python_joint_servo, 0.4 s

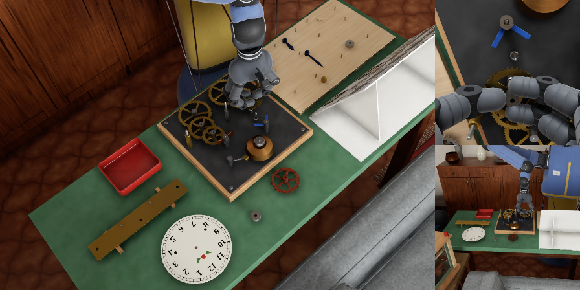R joints 122 37 -119 118 -71 18 -102, 671 -185 910, -1 0 -100, -2 -100 0, 0, tips 0 -13 158, 15 10 160, -15 9 159. Torso joints 551. Camera 1396 -490 1929, -52 13 -84, 39 91 -10
arm.servo_j([2.132, 0.651, -2.081, 2.060, -1.235, 0.323, -1.774])
arm.gripper.move(0.000)
arm.move_thumb(0.000, -0.013, 0.158)
arm.move_index(0.015, 0.010, 0.160)
arm.move_middle(-0.015, 0.009, 0.159)
torso.move(0.551)

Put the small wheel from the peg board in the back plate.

arm.servo_j([2.130, 0.653, -2.082, 2.066, -1.233, 0.310, -1.762])
arm.move_thumb(0.000, -0.012, 0.157)
arm.move_index(0.015, 0.010, 0.159)
